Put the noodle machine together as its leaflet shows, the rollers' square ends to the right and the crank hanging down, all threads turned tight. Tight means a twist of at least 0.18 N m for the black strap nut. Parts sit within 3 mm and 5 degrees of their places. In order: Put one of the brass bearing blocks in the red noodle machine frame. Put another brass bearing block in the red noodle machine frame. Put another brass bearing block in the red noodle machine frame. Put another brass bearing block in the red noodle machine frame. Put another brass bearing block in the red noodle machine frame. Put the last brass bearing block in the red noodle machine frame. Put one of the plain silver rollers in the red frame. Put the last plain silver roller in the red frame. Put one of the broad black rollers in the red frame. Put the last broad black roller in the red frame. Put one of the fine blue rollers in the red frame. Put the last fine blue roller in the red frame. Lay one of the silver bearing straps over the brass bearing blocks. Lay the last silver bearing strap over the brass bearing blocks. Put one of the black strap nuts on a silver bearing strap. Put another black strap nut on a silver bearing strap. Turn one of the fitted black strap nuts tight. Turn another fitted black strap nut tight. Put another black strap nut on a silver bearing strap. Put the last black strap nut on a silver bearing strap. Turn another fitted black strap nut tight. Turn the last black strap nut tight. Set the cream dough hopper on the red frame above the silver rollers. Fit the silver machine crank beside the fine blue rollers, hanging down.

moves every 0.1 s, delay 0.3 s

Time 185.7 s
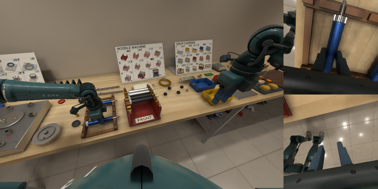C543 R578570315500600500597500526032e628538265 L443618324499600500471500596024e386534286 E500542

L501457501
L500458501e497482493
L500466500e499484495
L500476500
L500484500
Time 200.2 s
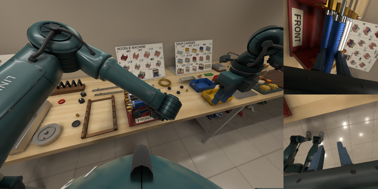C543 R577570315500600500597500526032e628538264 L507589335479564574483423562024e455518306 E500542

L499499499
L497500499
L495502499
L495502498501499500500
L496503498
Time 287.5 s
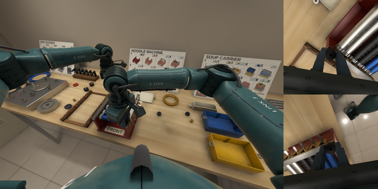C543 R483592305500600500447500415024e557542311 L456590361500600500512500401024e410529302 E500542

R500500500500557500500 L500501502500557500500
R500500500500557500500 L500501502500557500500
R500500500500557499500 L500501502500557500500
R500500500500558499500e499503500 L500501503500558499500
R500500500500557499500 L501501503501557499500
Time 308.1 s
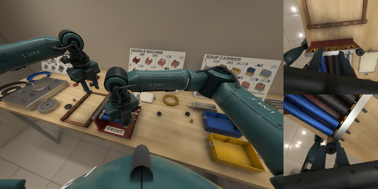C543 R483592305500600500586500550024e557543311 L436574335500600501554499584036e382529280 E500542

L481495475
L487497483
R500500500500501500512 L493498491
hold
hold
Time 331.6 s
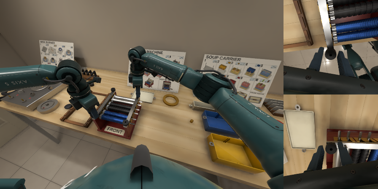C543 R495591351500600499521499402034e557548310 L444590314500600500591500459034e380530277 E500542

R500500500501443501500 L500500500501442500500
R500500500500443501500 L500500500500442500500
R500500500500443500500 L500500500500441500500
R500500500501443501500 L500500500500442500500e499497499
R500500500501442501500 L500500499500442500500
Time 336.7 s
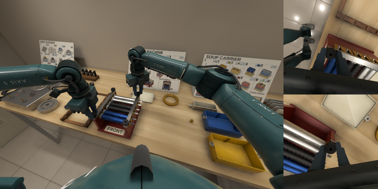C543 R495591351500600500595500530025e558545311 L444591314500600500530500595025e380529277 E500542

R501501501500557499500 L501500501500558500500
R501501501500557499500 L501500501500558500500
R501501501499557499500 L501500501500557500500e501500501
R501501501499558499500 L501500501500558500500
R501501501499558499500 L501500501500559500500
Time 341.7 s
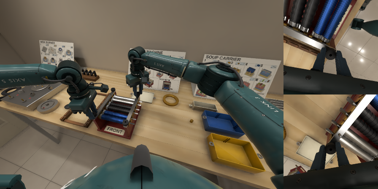C543 R495591351500600499412500453024e558542311 L444591314500600500492500400024e380525277 E500542

R501500501499557499500 L500500501500558500500
R501500501499558499500e498505500 L500500501500559500500
R501500501499558499500 L500500502500559500500
R501500501499557499500 L500500502500558500500
R501500501499557498500 L500500502500558500500
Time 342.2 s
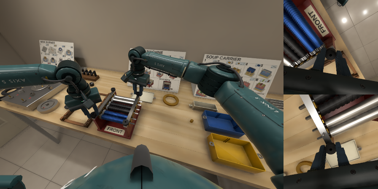C543 R495592351499600500423500564024e559543311 L444591314500600500404500471024e380527277 E500542

R501500501499557498500 L501500502500558500500e500500500
R501500501499557499500 L501500502500558500500
R501500501499558499500 L501500502500559500500
R501500500499557499500 L501500501500558500500e501500501
R501500500499557499500 L501500501500558500500
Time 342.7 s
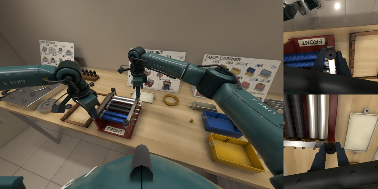C543 R495591351500600500508500600024e558544311 L444591314500600500422500563024e380528277 E500542

R501500500499558499500 L501500501500558500500
R501500500499558499500 L501500501500559500500
R501500500500557499500 L501500501499559500500e500501501
R501500500500557499500 L501500501499558500500
R501500500499557499500 L501500500500557500500
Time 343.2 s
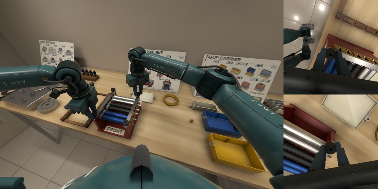C543 R495592351500600499592500540024e558545311 L444591314500600501520499598024e380529277 E500542

R501500500499558499500e497506500 L501500500500558500500e501500501
R501500500499557499500 L501500500500558500500
R501500501499557499500 L501500500500558500500
R500500501499557498500 L501500500500558501500
R500500501499557498500 L501500500500558501500e502499502
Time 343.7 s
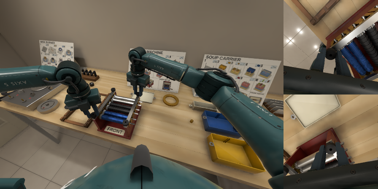C543 R495592351499600500579501439024e558547310 L444591314500600501596500528024e380530277 E500542

R500500501499553499510 L500500500500554500510
R500500501499534500500 L500500500500534500500
hold
L500501500500502501500
R500500499500496500500 L500500500500496501500
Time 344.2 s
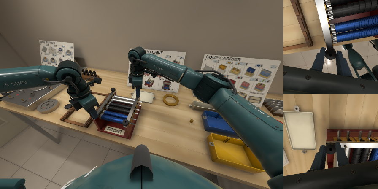C543 R495592351500600500491500400029e557549310 L444591314501600500574500433031e379531277 E500542

R500500499500476500500 L500500500500476500500
R500500500500454500500 L500500500500454500500e499497499
R499500500500445501500 L500500500500444500500
R500500500501443501500 L500500500500442500500
R500500500501442501500 L500500500500442500500e501497500
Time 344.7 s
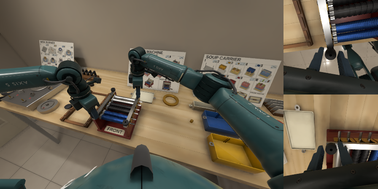C543 R495592351500600499521499402034e557549310 L444591314500600500591500458034e380531277 E500542

R500500500500442501500 L500500500501442500500
R500500500500443501500 L500500500501442500500
R500500500500444501500 L500500500500442500500
R500500500501443501500 L500500500500441500500e500497500
R500500500501442501500 L500500500500442500500
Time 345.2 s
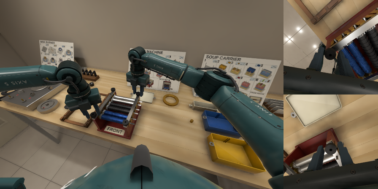C543 R495592351500600499592500461034e558547310 L444591314500600501586500552034e380529277 E500542

R500500500500442500500 L500500500500442500500
R500500500500443500500 L500500500500442500500e499498499
R500500500500443501500 L500500500501442500500
R501500500500443501500 L500499500501442500500
R500500500501443501500 L500500500500442500500e501496500
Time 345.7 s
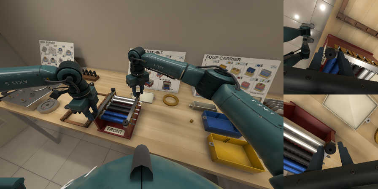C543 R495592351500600499578500563034e558545310 L444592314500600500494500600034e380529277 E500542

R500500500501442501500 L500500500500442500500
R500500500500442501500 L500500500501442500500
R500500500500443501500 L500500500500442500500
R500500500500443501500 L500500500500442500500e502496501
R500500500500443500500 L500500500500442500500
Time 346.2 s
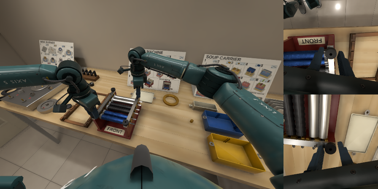C543 R495592351500600500471500596034e558544311 L444591314500600501405500530034e380527277 E500542

R500500500500443500500 L500500500500443500500
R500500500500443501500 L500500500500442500500
R500500500500444501500 L500500500501442500500e501496500
R500500500500443501500 L500500500501442500500
R500499500501443501500 L500500500500443500500
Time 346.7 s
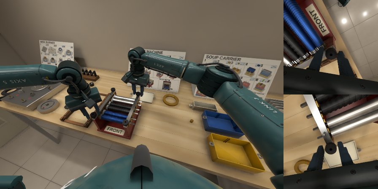C543 R495592351500600499405500531034e558543311 L444591314500600500421500438034e380527277 E500542

R500500500501446501500 L500500500500446500500e501496500
R500500500500466500500 L500500500500466500500
hold
L500500500500498500500
hold
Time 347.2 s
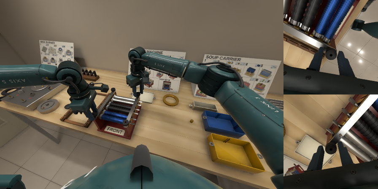C543 R495592351500600500423499436034e559542311 L444591314500600501511501401034e380525277 E500542

hold
R500500500500500500466 L500500500500500500466
hold
hold
hold
R500500501500504500500 L500500501500504500500
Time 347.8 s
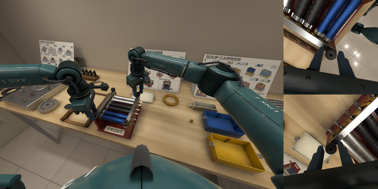C543 R495592351500600499426500433029e558542311 L444591314500600501516501401029e381525277 E500542

R500500501500524500500 L500500501500524500500
R500501501500545500500 L500500501500546500500
R500501501500555499500 L500500501499556500500
R500501501500557499500 L500500501499558500500e499501500
R501501501499557499500 L500500501500558500500
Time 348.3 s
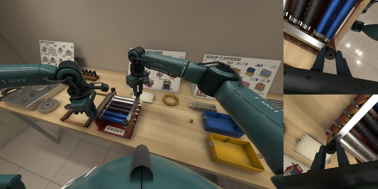C543 R495592351500600499412499453025e558542311 L444591314500600501492501400025e380526277 E500542

R501501501499557499500e499504500 L500500501500559500500
R501501501500557499500 L500500501500558500500
R501501501500557499500 L500500501500557500500e500500500
R501501501499557498500 L500500502500558500500
R501501501499558498500 L500500502500559500500
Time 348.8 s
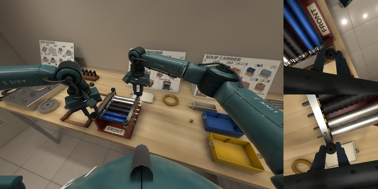C543 R495592351499600499411500545025e559543311 L444591314500600500413500451025e380527277 E500542

R501501501499558499500 L501500502500558500500
R501501500499557499500 L501500501500557500500e501500501
R501501500499557499500 L501500501500558500500
R501501500499557499500e498505500 L501500501500558500500
R501501500498557499500 L501500501500558500500
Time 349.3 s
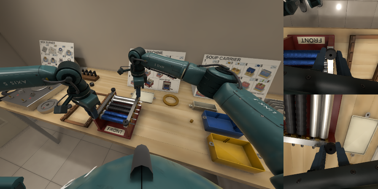C543 R495592351499600500498500600025e559544311 L444592314500600500416500555025e380529277 E500542

R501501501498557499500 L501500501500558500500e501500501
R501501501499557499500 L501500501500558500500
R501501501499558499500 L501500501500558500500
R501501501499558499500 L501500501500558500500e501500501
R501501501500557499500 L501500500500558500500
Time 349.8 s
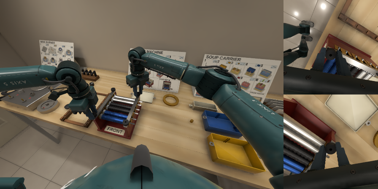C543 R495592351500600500586500550025e558545311 L444591314500600500509500600025e380529277 E500542

R501501501500557499500 L501500500500558500500
R501501501500557499500 L501500500500558500500
R501501501499558499500e497506499 L501500500500559500500e501500500
R501501501499557498500 L501500500500558500500
R501501501499557498500 L501501500500558500500
